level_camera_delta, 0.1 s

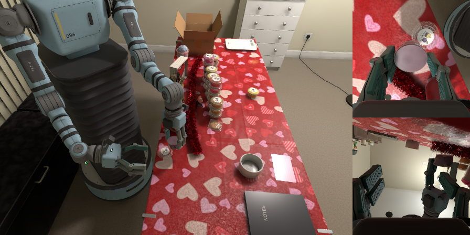R -119 676 477, 99 16 1, -4 19 98, 100. L -9 694 578, 1 100 -8, -79 6 60, 57. Camera 773, 0 70 72, 100 0 0

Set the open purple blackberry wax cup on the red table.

R500500500500500500500 L505507520508517496497
